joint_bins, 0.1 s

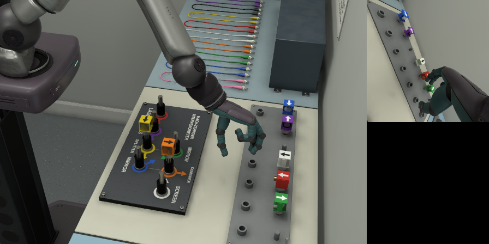R joints -18 48 -34 101 -63 -20 42, 630 -73 127, 15 -37 -92, 92 39 -1, 53, tips 15 12 124, 23 81 125, 6 80 125, -10 40 66, -22 39 60. Torso joints 786. Base. Camera 679 -925 915, -16 75 -64, 98 22 0

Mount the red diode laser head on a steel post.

137 135 130 115 111 108 122 143 128 128 128 128 128 128 128 128 128 128 128 128 128 128 128 129 128 128 128
